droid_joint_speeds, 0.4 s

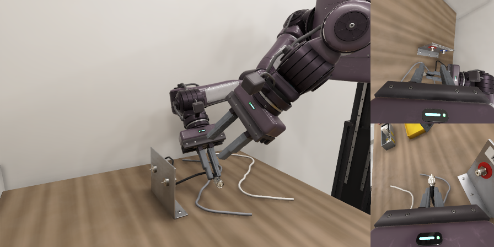R joints 44 -7 5 41 -83 -57 4, 579 37 864, -3 66 -75, 98 -14 -17, 9. L joints 97 47 -114 97 -29 0 153, 612 109 969, 45 -49 -75, 7 -82 57, 40. Torso joints 761. Camera 861 511 1133, -38 -89 -25, -92 39 2

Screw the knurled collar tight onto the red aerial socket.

[-0.32, -0.09, 0.14, 0.51, 0.09, -0.06, 0.62, 1.00, 0.00, 0.00, 0.00, 0.00, 0.00, 0.00, 0.00, 0.63, 0.000]
